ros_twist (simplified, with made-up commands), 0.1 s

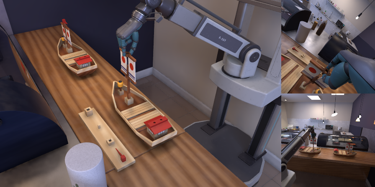R 661 -150 316, 4 1 -100, 100 -7 4, 0, tips 16 34 122, 15 65 123, 7 32 70, -8 29 64, -17 31 56. Base. Camera 1161 624 787, -47 -65 -60, -81 59 0

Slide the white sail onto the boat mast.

twist: {linear: {x: 0.001, y: -0.001, z: -0.109}, angular: {x: -0.01, y: -0.03, z: 0.12}}
gripper: {position: 0.000}
thumb: {thumb_x: 0.000, thumb_y: 0.000, thumb_z: 0.000}
index: {index_x: 0.000, index_y: 0.000, index_z: 0.000}
middle: {middle_x: 0.000, middle_y: 0.000, middle_z: 0.000}
ring: {ring_x: 0.000, ring_y: 0.000, ring_z: 0.000}
little: {little_x: 0.000, little_y: 0.000, little_z: 0.000}
cmd_vel: {linear: {x: 0.000, y: 0.000}, angular: {z: 0.00}}
